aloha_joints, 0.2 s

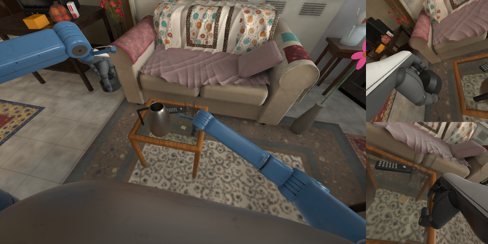R joints 40 17 -65 98 9 -83 80, 711 63 22, 4 18 -98, 98 -21 0, 25, tips 24 34 155, 24 99 156, 9 62 105, -14 57 94, -31 56 85. L joints 82 80 -78 117 57 -76 65, 679 516 320, 0 0 -100, -90 -43 0, 83, tips 21 -12 177, 30 -116 178, 6 -118 178, -18 -112 172, -39 -127 155. Torso joints 99. Camera 132 20 764, 63 14 -76, 22 -98 0
[1.423, 1.395, -1.367, 2.036, 0.992, -1.334, 1.131, 0.61, 0.021, -0.012, 0.177, 0.030, -0.116, 0.178, 0.006, -0.118, 0.178, -0.018, -0.112, 0.172, -0.039, -0.127, 0.155, 0.694, 0.293, -1.126, 1.714, 0.154, -1.443, 1.404, 0.18, 0.024, 0.034, 0.155, 0.024, 0.099, 0.156, 0.009, 0.062, 0.105, -0.014, 0.057, 0.094, -0.031, 0.056, 0.085, 0.099]

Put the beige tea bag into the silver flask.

[1.423, 1.394, -1.367, 2.036, 0.992, -1.335, 1.131, 0.50, 0.024, -0.048, 0.172, 0.029, -0.097, 0.176, 0.007, -0.106, 0.176, -0.018, -0.112, 0.172, -0.039, -0.127, 0.155, 0.692, 0.289, -1.123, 1.712, 0.152, -1.447, 1.411, 0.18, 0.023, 0.034, 0.155, 0.023, 0.099, 0.156, 0.009, 0.062, 0.105, -0.014, 0.057, 0.093, -0.030, 0.056, 0.085, 0.099]
